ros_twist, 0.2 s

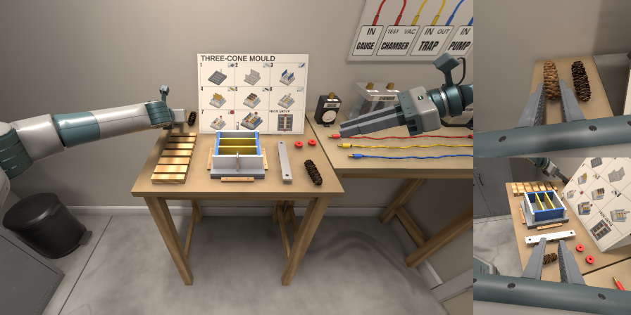R 590 -285 175, 34 74 -57, 91 -42 0, 24. L 895 256 34, 85 8 -53, 9 -100 0, 28. Base. Head 0 40. Camera 141 -1 460, 76 0 -65, 0 -100 0

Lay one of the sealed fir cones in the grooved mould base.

right_twist: {linear: {x: 0.000, y: 0.000, z: 0.000}, angular: {x: 0.00, y: 0.00, z: 0.00}}
right_gripper: {position: 0.024}
left_twist: {linear: {x: -0.008, y: 0.001, z: 0.212}, angular: {x: 0.00, y: 0.00, z: 0.00}}
left_gripper: {position: 0.018}
cmd_vel: {linear: {x: 0.000, y: 0.000}, angular: {z: 0.00}}
head: {pan: 0.00, tilt: 0.00}
